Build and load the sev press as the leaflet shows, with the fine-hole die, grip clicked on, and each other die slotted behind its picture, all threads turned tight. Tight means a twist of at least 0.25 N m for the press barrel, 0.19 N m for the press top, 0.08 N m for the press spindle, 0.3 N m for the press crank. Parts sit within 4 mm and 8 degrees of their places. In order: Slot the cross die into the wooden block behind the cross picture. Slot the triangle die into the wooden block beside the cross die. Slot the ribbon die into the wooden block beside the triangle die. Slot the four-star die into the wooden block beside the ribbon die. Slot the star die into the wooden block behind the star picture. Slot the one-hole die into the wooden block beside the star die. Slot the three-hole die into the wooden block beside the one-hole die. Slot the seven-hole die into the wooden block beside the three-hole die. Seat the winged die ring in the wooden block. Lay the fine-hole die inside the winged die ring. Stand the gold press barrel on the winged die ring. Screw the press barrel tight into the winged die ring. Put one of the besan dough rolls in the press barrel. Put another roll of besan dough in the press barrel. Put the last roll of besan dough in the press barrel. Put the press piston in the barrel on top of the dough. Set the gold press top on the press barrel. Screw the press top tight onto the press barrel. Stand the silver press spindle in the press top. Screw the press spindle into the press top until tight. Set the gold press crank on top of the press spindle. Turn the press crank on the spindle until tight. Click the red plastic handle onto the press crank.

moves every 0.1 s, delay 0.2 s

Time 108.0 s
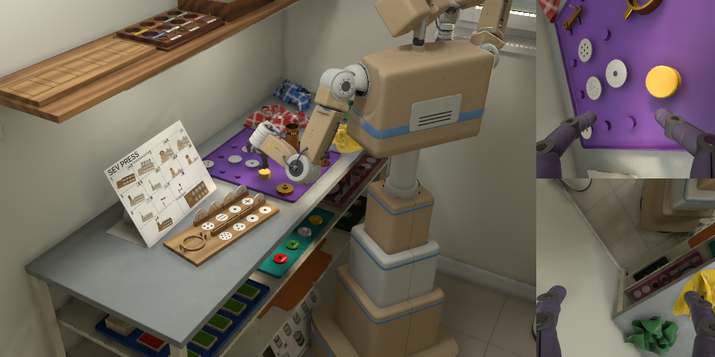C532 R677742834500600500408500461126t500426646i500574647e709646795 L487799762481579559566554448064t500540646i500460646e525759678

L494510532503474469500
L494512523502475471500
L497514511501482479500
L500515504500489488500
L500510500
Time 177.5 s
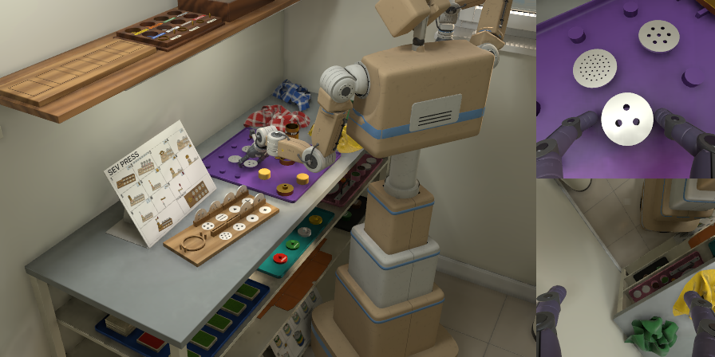C532 R677742834500600500408500461126t500426646i500574647e709646795 L483819781471581551588501548063t500540646i500461647e544766700

L501498500t500495500i500505500
Lt500495500i500505500
Lt500499500i500501500
Lt500497499i500506499
L500499499t500493499i500512498
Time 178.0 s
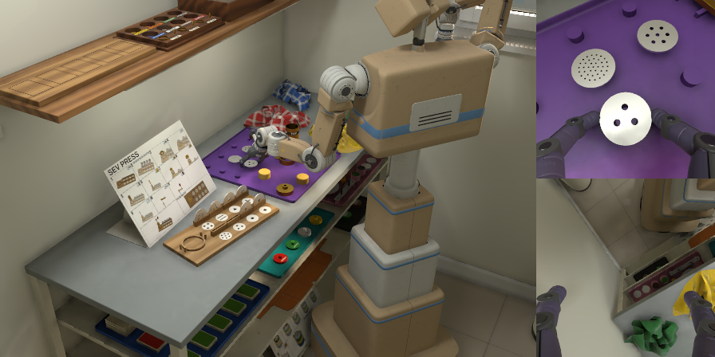C532 R677742834500600500408500461126t500426646i500574647e709646795 L483819781471581551588501548052t500535646i500466647e544766700

Lt500491498i500515497
hold
L500498499t500490498i500514497
L500495499
L500491499
L500489499
L500487499
L500488499
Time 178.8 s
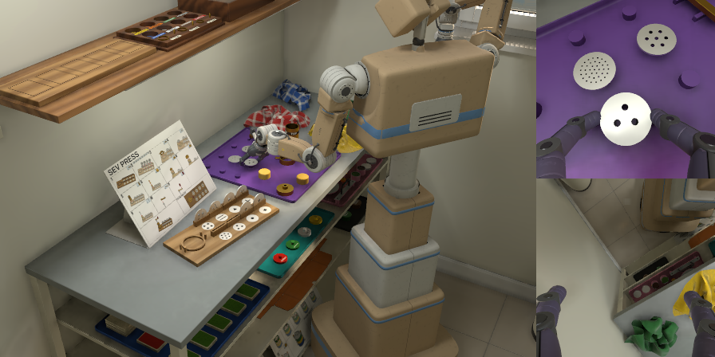C532 R677742834500600500408500461126t500426646i500574647e709646795 L483815781471581551588501548051t500534646i500466647e545766701

L500490499
L501494499
hold
hold
hold
